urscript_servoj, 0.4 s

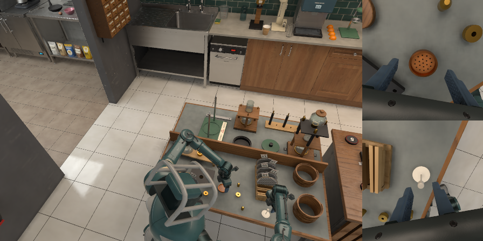R joints 83 19 -96 64 88 -80 61, 568 -115 111, 0 0 -100, -27 -96 0, 36. L joints 86 38 -113 100 -98 66 -130, 442 166 56, 1 0 -100, -26 -97 0, 85. Torso joints 397. Base. Camera -112 -381 1480, 31 61 -73, 87 -49 -5
servoj([1.4524, 0.3316, -1.6828, 1.1191, 1.5322, -1.3892, 1.0705]) # right
rq_move(173) # right
servoj([1.5062, 0.6590, -1.9654, 1.7463, -1.7121, 1.1525, -2.2716]) # left
rq_move(59) # left
set_torso([0.397])
set_base([0.000, 0.000, 0.0000])

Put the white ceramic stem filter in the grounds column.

servoj([1.4519, 0.3278, -1.6842, 1.1170, 1.5276, -1.3853, 1.0676]) # right
servoj([1.4887, 0.6548, -1.9720, 1.7433, -1.7307, 1.1377, -2.2616]) # left
set_base([0.000, 0.000, 0.0003])
